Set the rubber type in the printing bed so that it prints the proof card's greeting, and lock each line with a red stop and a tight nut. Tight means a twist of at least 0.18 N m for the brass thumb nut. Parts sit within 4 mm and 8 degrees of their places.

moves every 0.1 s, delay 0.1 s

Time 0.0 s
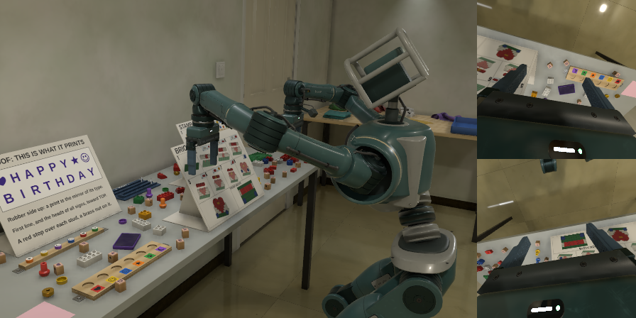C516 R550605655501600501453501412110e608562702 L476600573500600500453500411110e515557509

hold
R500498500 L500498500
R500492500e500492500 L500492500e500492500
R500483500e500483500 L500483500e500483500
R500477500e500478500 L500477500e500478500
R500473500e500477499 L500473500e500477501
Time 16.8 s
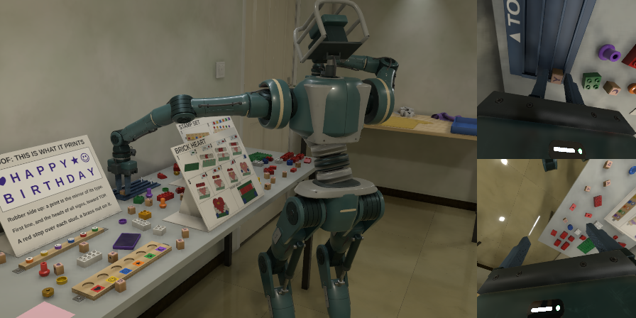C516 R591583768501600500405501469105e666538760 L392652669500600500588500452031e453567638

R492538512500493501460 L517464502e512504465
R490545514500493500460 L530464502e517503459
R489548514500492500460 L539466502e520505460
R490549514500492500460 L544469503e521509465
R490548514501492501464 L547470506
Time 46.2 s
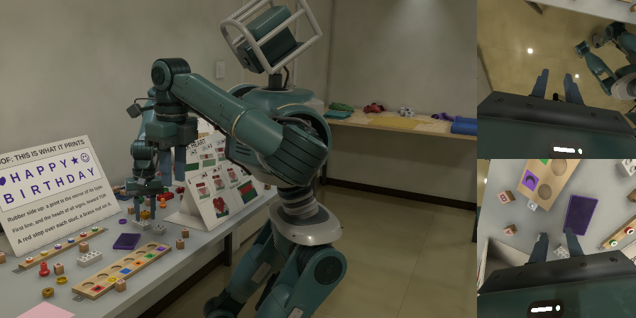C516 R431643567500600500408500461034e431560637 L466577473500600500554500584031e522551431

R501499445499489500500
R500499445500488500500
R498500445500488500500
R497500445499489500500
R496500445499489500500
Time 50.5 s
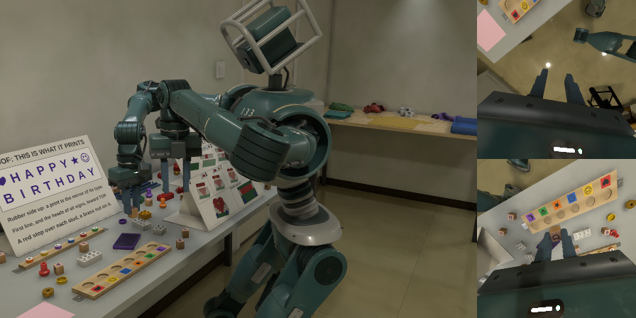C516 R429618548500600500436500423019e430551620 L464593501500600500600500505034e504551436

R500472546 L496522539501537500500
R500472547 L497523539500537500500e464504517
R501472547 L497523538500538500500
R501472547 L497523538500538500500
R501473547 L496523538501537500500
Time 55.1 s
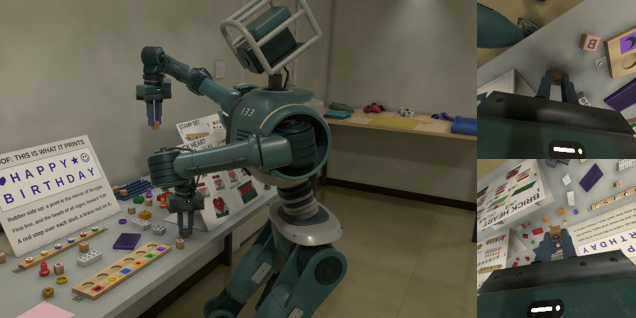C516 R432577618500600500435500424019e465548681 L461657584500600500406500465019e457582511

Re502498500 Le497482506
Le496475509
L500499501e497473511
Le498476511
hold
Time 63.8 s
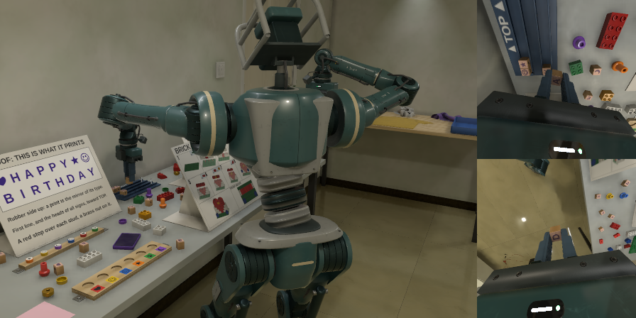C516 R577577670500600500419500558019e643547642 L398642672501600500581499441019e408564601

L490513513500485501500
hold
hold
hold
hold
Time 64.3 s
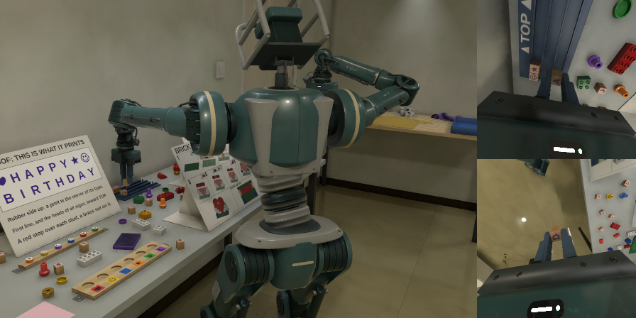C516 R577577670500600500419500558019e643547642 L395646675500600500588500452019e411567605

L502510499
L503519497
L502521497e502507501
L500516499e503505503
L500510498
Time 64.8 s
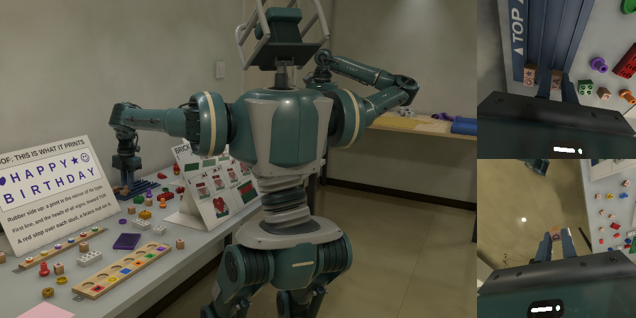C516 R577577670500600500419500558019e643548642 L396654674500600500588500452019e412570606

L499506496
hold
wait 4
L499500499
hold
hold
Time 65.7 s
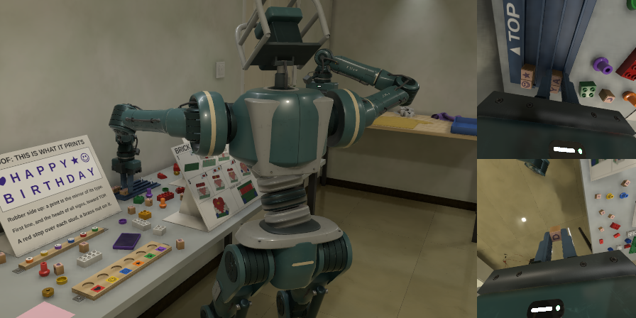C516 R578577670500600500419500558019e643547642 L396655673500600500588500452019e411571606

L499500499500500500512
hold
hold
hold
hold
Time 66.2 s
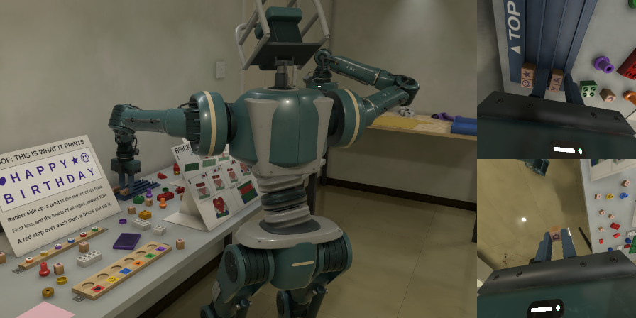C516 R577577670500600500419500558019e643547642 L396655673500600500588500452031e411571605

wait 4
L500500501
hold
hold
hold
L500485500500499501503
L500469499500496501500
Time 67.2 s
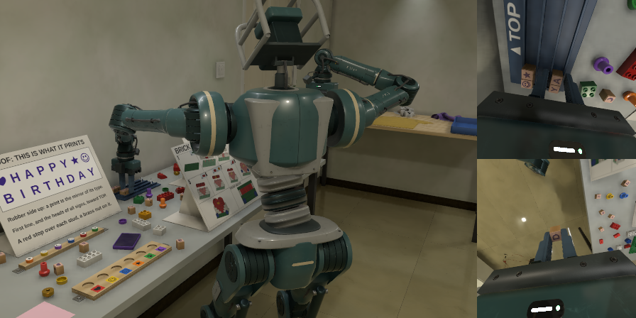C516 R577577670500600500419500558019e643547642 L396655673500600500588500452031e411569605

L501456494500488500500
L500453486500480500500
L499457473500477500500
L499466461500476500500
L499479453500476500500
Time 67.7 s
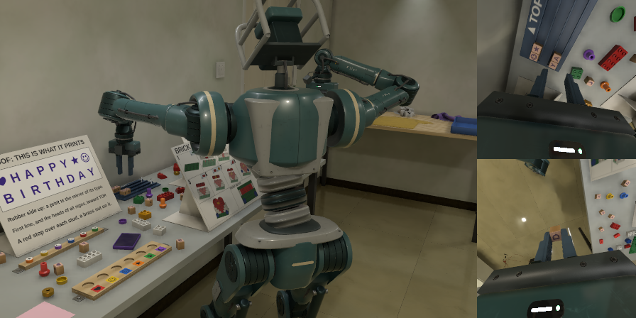C516 R577578670500600500419500558019e643547642 L395632665499600500598501480034e402556589

L500490447499476499500e486494446
L499497445499477499500e490498445
L499500445500477499500e493509444
L497501444500476500500e497517442
L494501444499476500500e501520443
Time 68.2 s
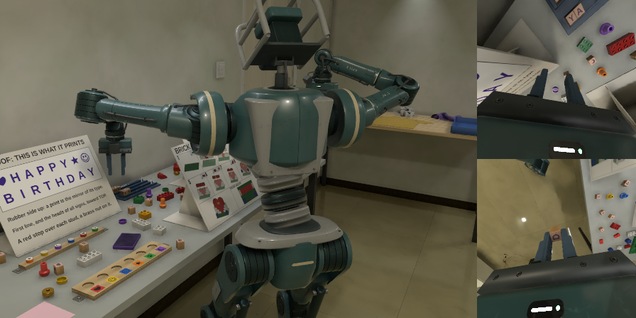C516 R577578670500600500419500558019e643547642 L393627633499600501596501529034e396558559

L492501445499476500500
L489501445499476500500
L487500447500477500500
L484500448500478500500e519523454
L482500448499484499500
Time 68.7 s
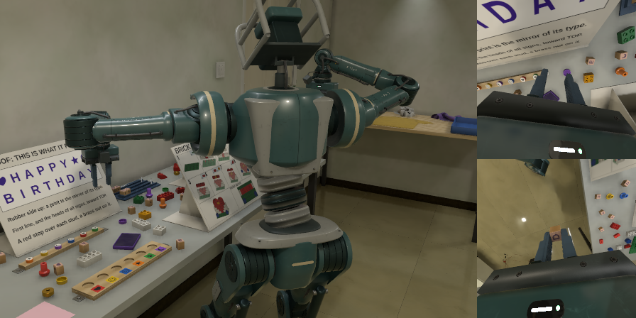C516 R577577670500600500419500558019e643547642 L387627607499600501577500564034e403570530

L480501449499491499500
L477501449
L475500451
L472500453e516510481
L470500454e513509486
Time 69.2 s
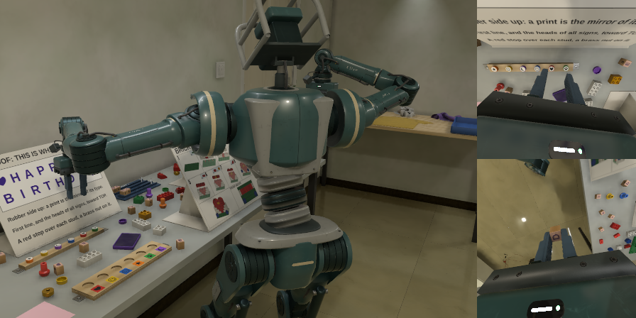C516 R577577670500600500419500558019e643548642 L373627580500600500569500573034e413577514

L468500456e509505491
L466500457e505501495
L465500458e500497499
L464500459e496496503
L463503460e493496507
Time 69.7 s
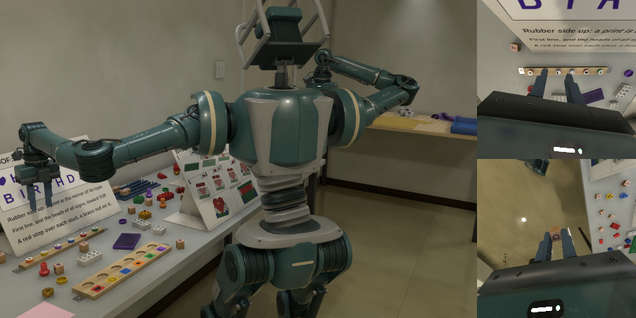C516 R577578670500600500419500558019e643547642 L354627557500600500569500573034e414578512

L464509462e489495511
L469523467e488496513
L475534475e488500515
L484537485e491503513
L492533493e493505510
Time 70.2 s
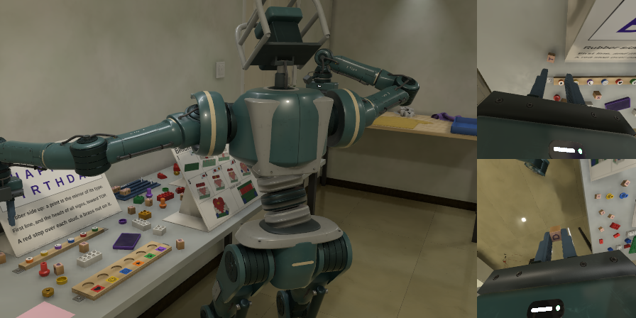C516 R577577670500600500419500558019e643547642 L337640539500600500569500573034e409577519

L497520498
hold
hold
hold
L498515503
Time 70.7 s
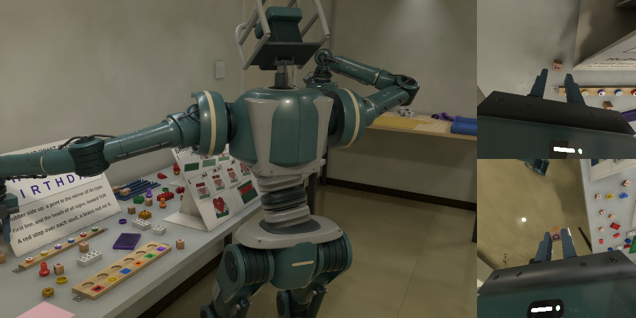C516 R577577670500600500419500558019e643547642 L336645539499600500569501573034e409578520

L497529505
L497528504
L498520501
L500510500
L500503500
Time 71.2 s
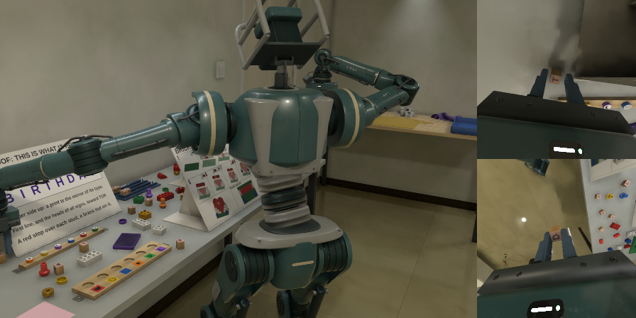C516 R577577670500600500419500558019e643547642 L335657540499600500568501573034e406579525

hold
L500500500500500500476
hold
hold
hold
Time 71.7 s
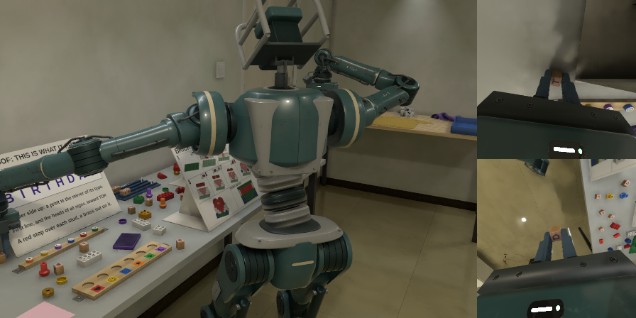C516 R577577670500600500419500558019e643547642 L335657540499600500568501573020e406579525

hold
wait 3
R487500513500506500500 L500484499500499499500
R474500526500513500500 L499469495
R469501530500516500500 L498467481500500499500e504495490
R471501527500514501500 L500473471
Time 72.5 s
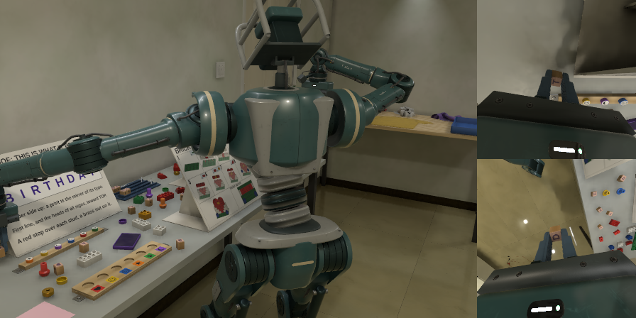C516 R571578677501600500427501568019e635544649 L335649539500600500568500573019e407577522

R482500517500509501500 L512477490
L524477518
L532475534e518502477
L534475538e515504483
L534477539
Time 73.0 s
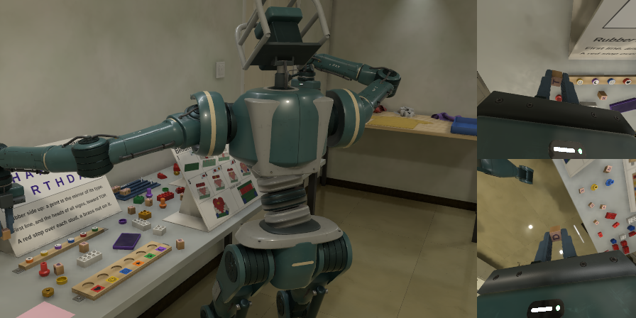C516 R565578683500600500435500576019e631542652 L347634544500600500568501573019e415577511

L535477540
R500500500 L535477540e504500496
L535477540e501503500
L535477540
L535477540e494490504
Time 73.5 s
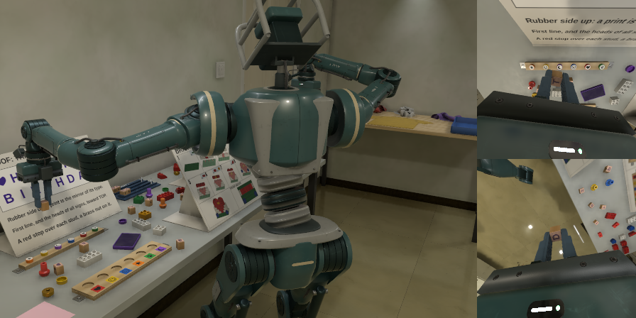C516 R564578683500600500434500575019e631542652 L367621565500600500568500573019e417577509

L535477540e490487508
L535478541e488494512
L536478542e485498517
L535477542501500500500e483497521
L535477541
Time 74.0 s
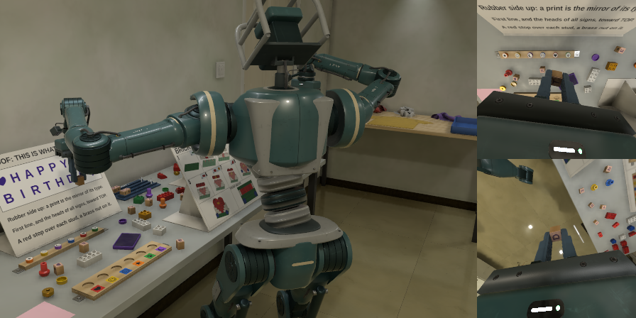C516 R565578683500600500434500576019e631542652 L387609586500600500568500573019e410573516

L535478540
L536479540
L535479540
L535479540
L535478540
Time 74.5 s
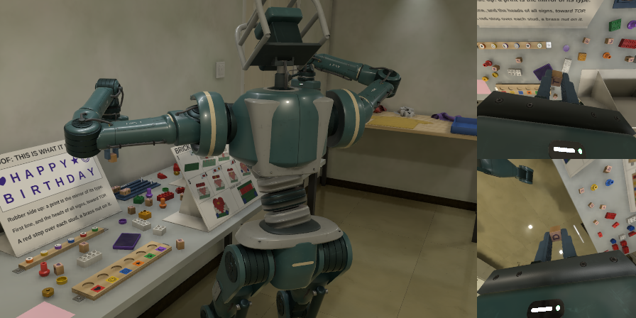C516 R565578683500600500434500576019e631542652 L407597607500600500568500573019e400565535

L535478540
L535479541e491477548
L535480541
L535479540
L535480540
